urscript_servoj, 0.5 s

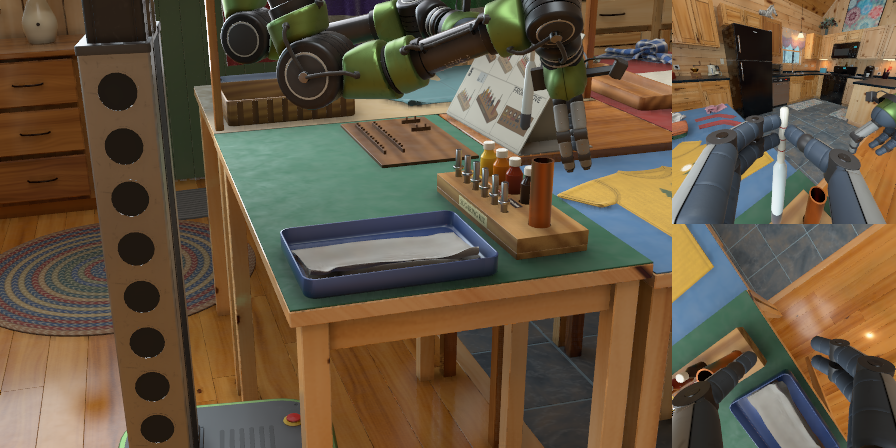R joints 29 15 98 46 -102 93, 562 -382 1017, 22 -1 -98, -36 -93 -7, 59, tips 0 -39 145, 12 37 146, -12 38 146. L joints -26 0 105 72 -51 22, 569 -125 1144, 84 -55 -6, -55 -83 -6, 3, tips 0 9 145, 12 -11 146, -12 -11 147. Torso joints 748. Base. Camera 74 -1561 1389, 10 93 -36, 99 -12 -3
servoj([0.5034, 0.2552, 1.7042, 0.8091, -1.7731, 1.6188]) # right
rq_move(136) # right
set_thumb([0.000, -0.039, 0.145]) # right
set_index([0.012, 0.037, 0.146]) # right
set_middle([-0.012, 0.038, 0.146]) # right
servoj([-0.4511, -0.0066, 1.8247, 1.2533, -0.8834, 0.3822]) # left
rq_move(250) # left
set_thumb([0.000, 0.009, 0.145]) # left
set_index([0.012, -0.011, 0.146]) # left
set_middle([-0.012, -0.011, 0.147]) # left
set_torso([0.748])
set_base([0.000, 0.000, 0.0000])

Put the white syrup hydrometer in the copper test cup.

set_thumb([0.000, -0.038, 0.145]) # right
set_middle([-0.012, 0.037, 0.146]) # right
servoj([-0.6419, 0.0973, 1.6538, 1.2963, -0.6708, 0.3215]) # left
rq_move(255) # left
set_thumb([0.000, -0.008, 0.137]) # left
set_index([0.012, 0.004, 0.139]) # left
set_middle([-0.012, 0.006, 0.139]) # left
